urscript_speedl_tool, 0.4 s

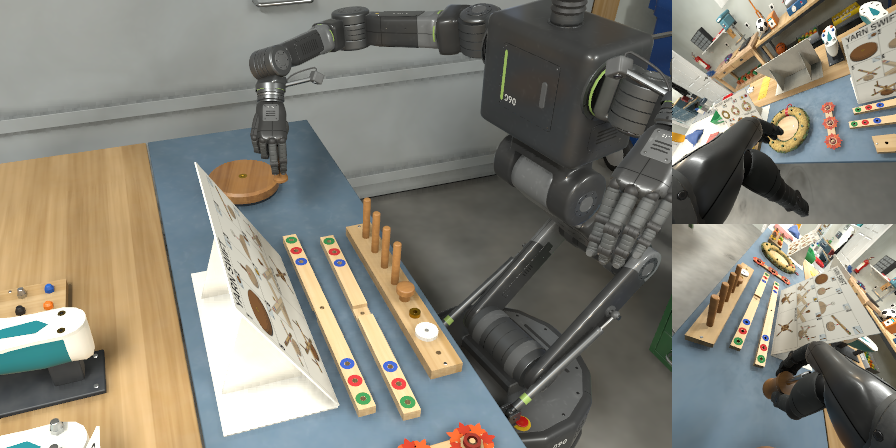R -124 700 1218, 0 100 0, 2 0 -100, 20, tips 16 29 124, 23 64 125, 7 64 126, -10 43 56, -22 42 51. L 361 468 652, -1 100 0, 70 0 71, 96, tips 15 12 123, 21 -106 124, 4 -106 125, -13 -107 122, -28 -104 102. Base. Camera 852, 0 58 82, 100 0 0

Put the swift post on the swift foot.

speedl(in_tool([-0.131, -0.200, -0.017, 0.00, 0.00, -0.01]), a=5) # right
rq_move(241) # right
set_thumb([0.000, 0.000, 0.000]) # right
set_index([0.000, 0.000, 0.000]) # right
set_middle([0.000, 0.000, 0.000]) # right
set_ring([0.000, 0.000, 0.000]) # right
set_little([0.000, 0.000, 0.000]) # right
speedl(in_tool([0.001, 0.000, 0.000, 0.00, 0.00, 0.00]), a=5) # left
rq_move(0) # left
set_thumb([0.000, 0.000, 0.000]) # left
set_index([0.000, 0.000, 0.000]) # left
set_middle([0.000, 0.000, 0.000]) # left
set_ring([0.000, 0.000, 0.000]) # left
set_little([0.000, 0.000, 0.000]) # left
set_base([0.000, 0.000, 0.000])
